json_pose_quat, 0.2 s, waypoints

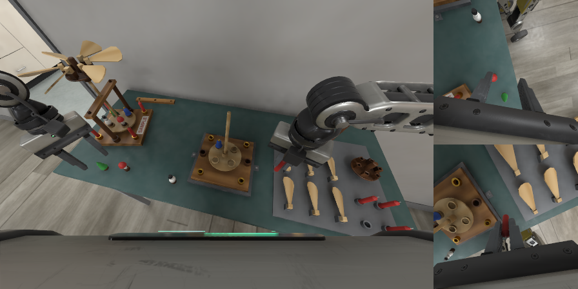R 283 -178 974, 0 0 -100, -50 -86 0, 13. L 299 349 971, -17 -20 -97, -76 65 0, 48. Base. Head 0 57. Camera 110 0 1334, 55 0 -84, 0 -100 0
{"right": {"position": [0.283, -0.178, 0.974], "rotation": [0.002, 0.966, -0.260, 0.002], "gripper": 0.013}, "left": {"position": [0.299, 0.349, 0.971], "rotation": [0.120, 0.413, -0.901, 0.055], "gripper": 0.048}, "base": [0.000, 0.000, 0.000], "head": [0.001, 0.994]}

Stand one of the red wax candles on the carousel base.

{"right": {"position": [0.283, -0.135, 0.944], "rotation": [0.001, 0.966, -0.258, 0.002], "gripper": 0.008}, "left": {"position": [0.302, 0.397, 0.949], "rotation": [0.130, 0.458, -0.876, 0.070]}}
